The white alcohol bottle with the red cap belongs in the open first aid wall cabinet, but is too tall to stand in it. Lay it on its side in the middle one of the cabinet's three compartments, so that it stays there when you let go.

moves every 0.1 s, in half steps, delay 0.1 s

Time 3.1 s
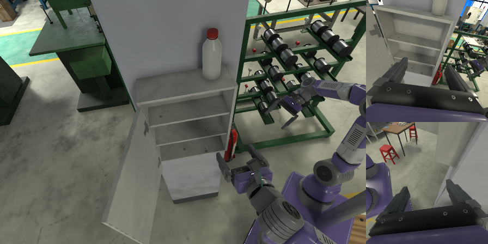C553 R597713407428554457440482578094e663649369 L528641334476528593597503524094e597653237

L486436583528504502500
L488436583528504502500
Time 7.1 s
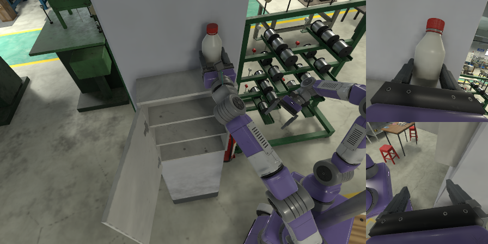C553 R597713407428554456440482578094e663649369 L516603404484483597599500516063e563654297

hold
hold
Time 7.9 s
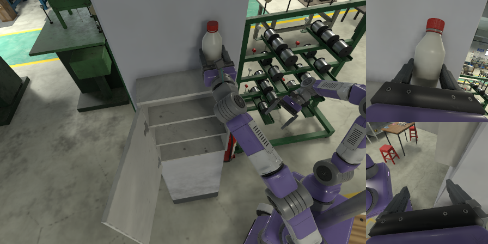C553 R597714407428554456440482578094e663649369 L516602400484483597599500516063e564652290

L518500402496502516500
L517504395492504525500
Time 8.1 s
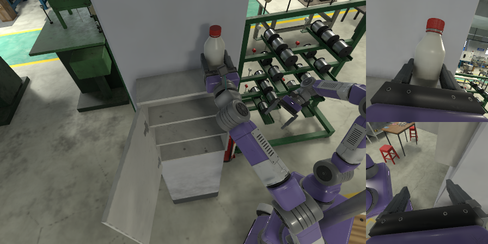C553 R597713407428554456440482578094e663649369 L518602390486483597599504515063e567649278

L514514401489506533500
L503534418489506535500
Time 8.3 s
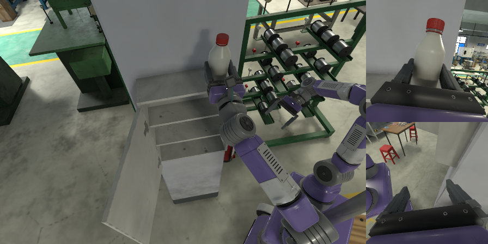C553 R597713407428554456440482578094e663649369 L520603379489485598598515514063e570648268

L493554436491506537500
L483570459491506537500
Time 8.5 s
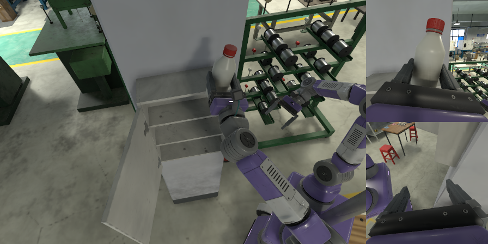C553 R597713407428554456440482578094e663649369 L521608370493488599595529511063e572648262

L476578481489504535500
L475580494489504535500
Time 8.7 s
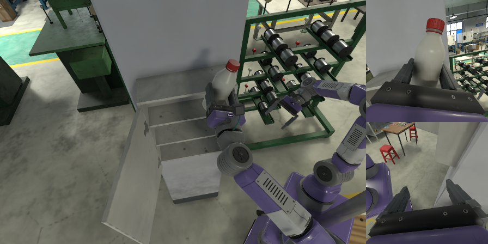C553 R597713407428554456440482578094e663649369 L519616366496491599590542508063e573648260

L474578496489506537500
L476576497489506537500
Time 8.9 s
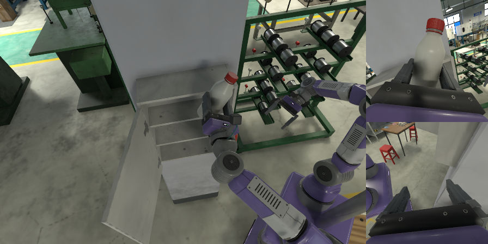C553 R597713407428554456440482578094e663649369 L516625365498495600584554504063e571649260

L475576494491504535500
L476576497491504535500
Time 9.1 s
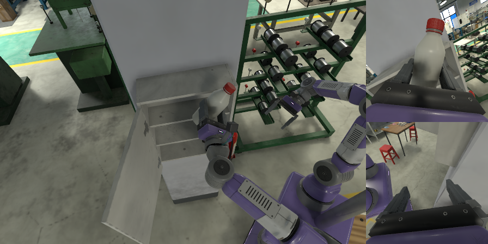C553 R597713407428554456440482578094e663649369 L513633365501499600575566500063e570649260

L476576497489506537500
L474576496489506537500
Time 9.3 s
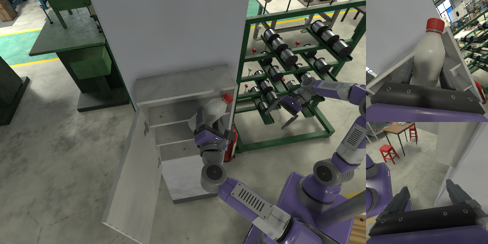C553 R597713407428554456440482578094e663649369 L510642364503503600566575496063e568649261

L474578496491504535500
L475580494491504535500
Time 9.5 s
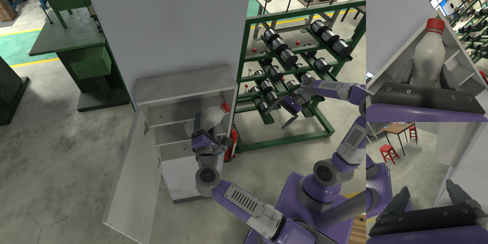C553 R597713407428554456440482578094e663649369 L507651364504508600555583491063e566650263

L473580494491504537500
L471584494489504537500
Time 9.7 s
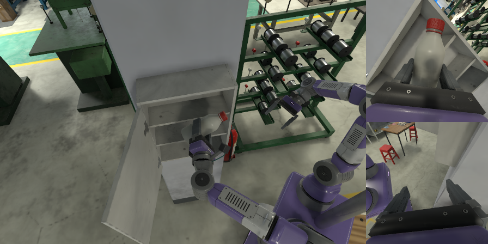C553 R597713407428554456440482578094e663649369 L505660363504512599543590487063e564651264

L470588498489506535500
L467592507491506535500
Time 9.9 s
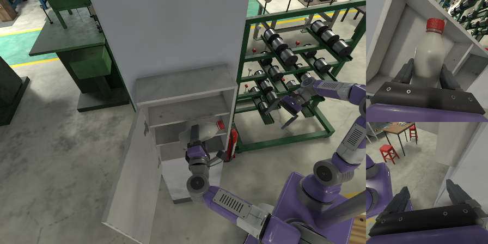C553 R597713407428554456440482578094e663649369 L501670362504517598529594483063e561652265

L464592523491504533500
L468572552492502527500e463518549
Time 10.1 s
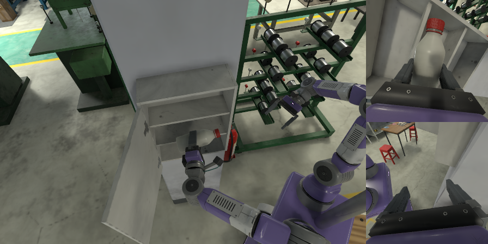C553 R597713407428554457440482578094e663649369 L497680364504521598516596479063e557654269

L477546580495502520500
L483524591496500512500
